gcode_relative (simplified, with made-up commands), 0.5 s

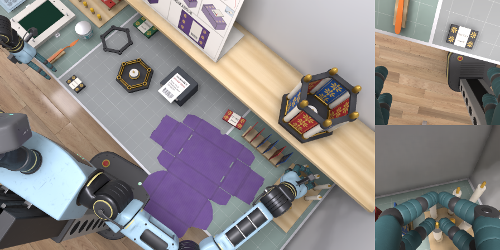R 455 -727 171, 70 -37 -62, -47 -89 0, 0, tips 19 -5 130, 19 7 130, -19 9 131, -19 -10 131. L 326 322 190, 0 0 -100, 0 -100 0, 112, tips 19 66 131, 19 -66 131, -19 -66 131, -19 66 131. Base. Camera 162 -431 1154, 24 14 -96, 50 -87 0

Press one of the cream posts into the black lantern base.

T1 G91 G1 X-8.8 Y33.6 Z8.8 A0.1 B0.1 C1.6 S0.3
